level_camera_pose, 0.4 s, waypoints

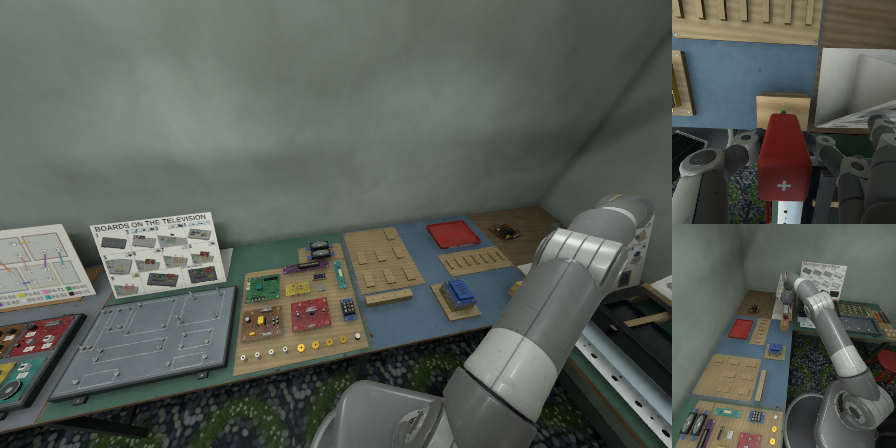R 762 658 460, 1 100 1, 98 -1 19, 35, tips 0 -31 175, 30 108 169, 0 27 177, -30 102 173. Base. Camera 824, 0 68 73, 100 0 0
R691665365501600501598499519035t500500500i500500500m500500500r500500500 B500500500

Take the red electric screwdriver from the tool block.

R690652365500600501598500518020t500527490i500490506m500461482r500493503
